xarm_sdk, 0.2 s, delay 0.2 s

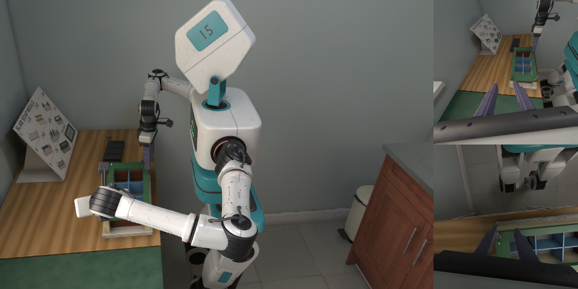R 304 -176 109, 0 -1 -100, 23 97 0, 48. L 444 284 287, 20 -74 -64, -97 -26 0, 44. Base. Camera 291 1126 1004, -17 -84 -52, -98 16 7
right.set_servo_cartesian([304.1, -175.9, 108.8, -179.8, 0.3, 166.5])
right.set_gripper_position(322)
left.set_servo_cartesian([444.1, 283.6, 286.6, -179.8, -50.0, -75.3])
left.set_gripper_position(289)
base.move(0.0, 0.0, 0.0)

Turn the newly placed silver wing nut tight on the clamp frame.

right.set_servo_cartesian([309.9, -151.6, 108.5, -180.1, 0.1, 176.4])
right.set_gripper_position(319)
left.set_servo_cartesian([444.3, 283.6, 286.5, -179.9, -50.0, -75.3])
